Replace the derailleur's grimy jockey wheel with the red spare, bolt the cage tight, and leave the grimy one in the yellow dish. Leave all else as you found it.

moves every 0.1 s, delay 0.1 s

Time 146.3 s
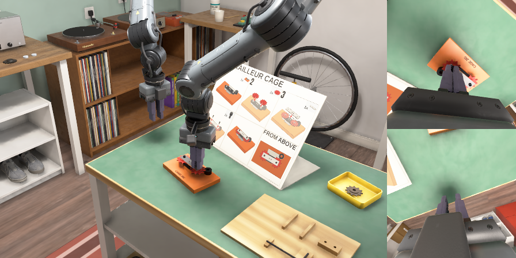C529 R469651540500600500420500440020e459526590 L504661483500600501412500547006e545544441

L500500500500558500500
L500500500500558500500
L500500500500557500500e491492504
L500500500500555500510e499500501
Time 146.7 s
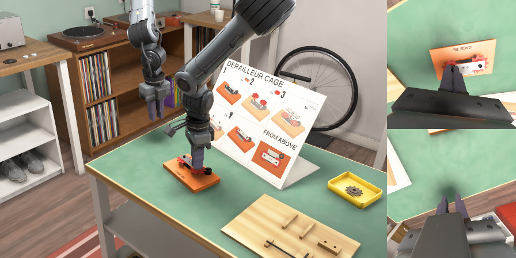C529 R469651540500600500420500440020e459526590 L504661483500600500482500598006e536537443

L500500500500547500508e501501499
L500500499500534500500e500500499
L500500500500506500500
L500500500500477500500
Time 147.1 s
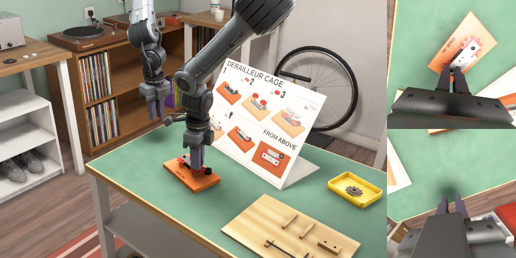C529 R469651540500600500420500440020e459526590 L504661483500600500541500591016e536537443

L500500501500457500500
L500500500500446500500
L500500500500443500500
L500500500500443500500
